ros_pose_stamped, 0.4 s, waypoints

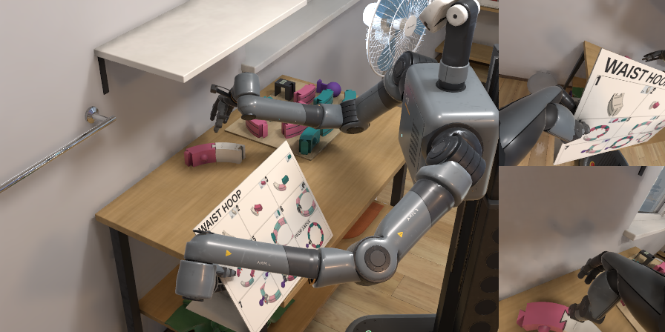R 635 -417 117, 40 6 -92, 8 -100 -3, 50, tips 17 13 123, 27 80 125, 6 80 124, -16 80 121. L 581 301 148, -67 -55 -50, -74 44 51, 0, tips 17 -39 124, 24 -52 125, 6 -53 124, -13 -53 121. Camera 510 1409 1205, 1 -82 -57, -100 0 -2
right_pose: {position: {x: 0.6347, y: -0.4165, z: 0.1167}, orientation: {x: -0.978, y: -0.038, z: -0.204, w: 0.023}}
right_gripper: {position: 0.0501}
right_thumb: {thumb_x: 0.0165, thumb_y: 0.0133, thumb_z: 0.1233}
right_index: {index_x: 0.0266, index_y: 0.0802, index_z: 0.1248}
right_middle: {middle_x: 0.0056, middle_y: 0.0796, middle_z: 0.1243}
right_ring: {ring_x: -0.0156, ring_y: 0.0804, ring_z: 0.1213}
left_pose: {position: {x: 0.5806, y: 0.3009, z: 0.1483}, orientation: {x: 0.529, y: -0.685, z: 0.016, w: 0.501}}
left_gripper: {position: 0.0000}
left_thumb: {thumb_x: 0.0172, thumb_y: -0.0391, thumb_z: 0.1236}
left_index: {index_x: 0.0239, index_y: -0.0521, index_z: 0.1254}
left_middle: {middle_x: 0.0056, middle_y: -0.0531, middle_z: 0.1238}
left_ring: {ring_x: -0.0131, ring_y: -0.0531, ring_z: 0.1208}

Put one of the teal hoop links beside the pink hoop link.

right_pose: {position: {x: 0.5804, y: -0.4762, z: 0.1283}, orientation: {x: -0.952, y: 0.161, z: -0.258, w: -0.034}}
right_gripper: {position: 0.0503}
right_thumb: {thumb_x: 0.0165, thumb_y: 0.0136, thumb_z: 0.1233}
right_index: {index_x: 0.0269, index_y: 0.0811, index_z: 0.1248}
right_middle: {middle_x: 0.0056, middle_y: 0.0802, middle_z: 0.1242}
right_ring: {ring_x: -0.0156, ring_y: 0.0801, ring_z: 0.1213}
left_pose: {position: {x: 0.5804, y: 0.3008, z: 0.1485}, orientation: {x: 0.530, y: -0.684, z: 0.015, w: 0.500}}
left_thumb: {thumb_x: 0.0243, thumb_y: -0.0731, thumb_z: 0.1066}
left_index: {index_x: 0.0218, index_y: -0.0323, index_z: 0.1162}
left_middle: {middle_x: 0.0056, middle_y: -0.0470, middle_z: 0.1208}
left_ring: {ring_x: -0.0131, ring_y: -0.0472, ring_z: 0.1181}
